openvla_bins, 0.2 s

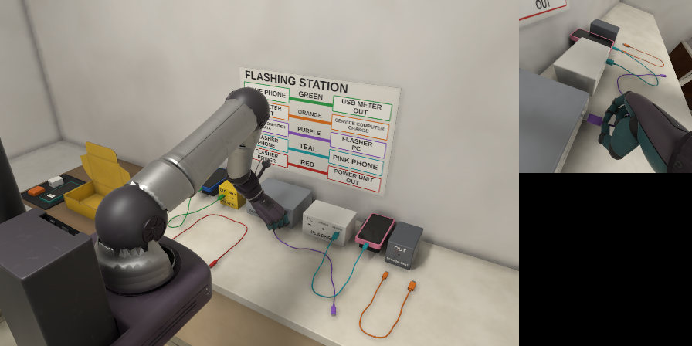R 56 170 1278, 11 67 74, 79 39 -47, 0, tips 18 39 106, 19 55 108, 6 45 64, -10 43 56, -22 42 51. Base. Camera 1723, -2 -88 -47

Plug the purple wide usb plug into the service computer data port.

128 127 129 128 128 128 0 128 128 128 128 128 128 128 128 128 128 128 128 128 128 128 128 128 128
